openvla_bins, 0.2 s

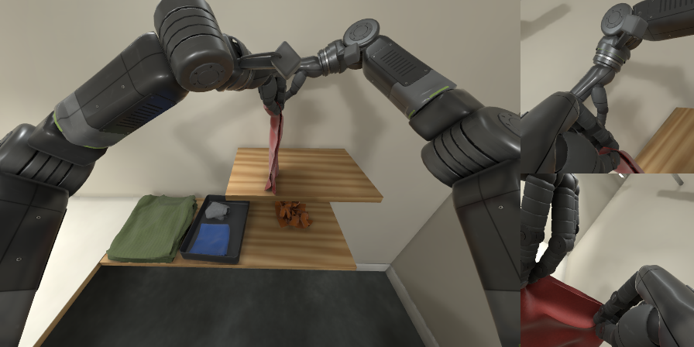R 43 -203 486, -45 66 61, -86 -51 -9, 0, tips 13 40 124, 22 49 125, 4 51 125, -12 47 121, -28 49 110. L 42 -151 388, 29 40 87, -44 86 -25, 0, tips 13 -36 124, 18 -49 125, 4 -49 125, -12 -47 122, -27 -55 108. Base. Head 0 35. Camera 707, 0 -81 -58

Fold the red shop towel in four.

143 135 132 126 128 123 0 128 128 128 128 128 128 128 128 128 128 128 128 128 128 128 143 134 133 128 127 129 0 128 128 128 128 128 128 128 128 128 128 128 128 128 128 128 128 128 128 128 128
